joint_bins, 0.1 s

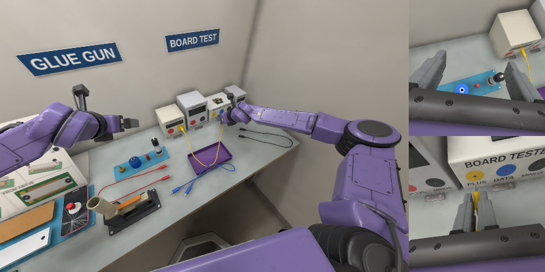R joints 103 56 67 100 53 40 33, 664 -228 847, 71 23 -67, 31 -95 0, 11. L joints 115 64 85 128 44 84 37, 533 188 1007, 74 -10 -67, -14 -99 0, 94. Torso joints 619. Base. Head -13 48. Camera 127 -18 1334, 65 -15 -74, -23 -97 0

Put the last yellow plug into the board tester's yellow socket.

128 128 128 128 128 128 128 0 128 128 128 128 128 128 128 255 128 128 128 128 128 128
